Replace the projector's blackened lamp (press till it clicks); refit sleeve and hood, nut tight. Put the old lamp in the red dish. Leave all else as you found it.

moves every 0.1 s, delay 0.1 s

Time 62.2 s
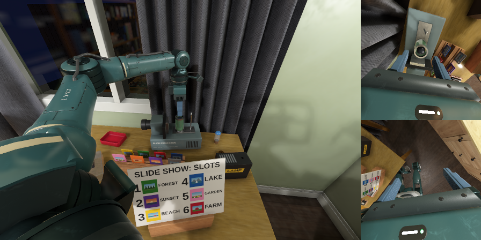C534 R604526247501600501575500434110e604494176 L499582385500600500504500400062e437529342 E541534

L499527500
L500530500
L500527500
L500520500
L500510500
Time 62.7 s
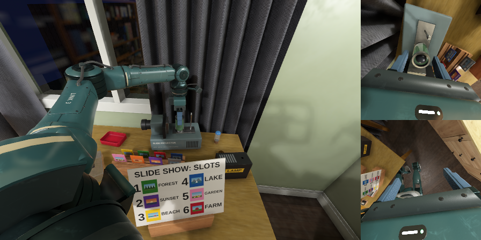C534 R604526247501600501575500434110e604494176 L499594385499600499504499400062e437534343 E541534

L500503500
hold
hold
L500500500500500500475
hold
hold
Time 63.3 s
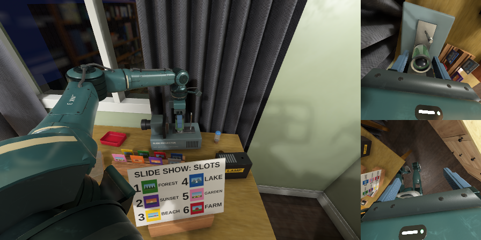C534 R604526247501600501575500434110e604494176 L499598385500600500504500400057e437535343 E541534

hold
hold
hold
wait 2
L500489500
L500478500
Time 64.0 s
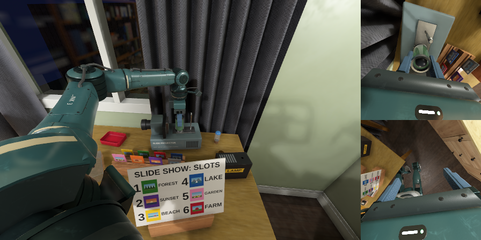C534 R604526247501600501575500434110e604494176 L499598385500600499504500400041e436535343 E541534

L500468499e500487498
L500463499
L500461499
L501463499
L504469494
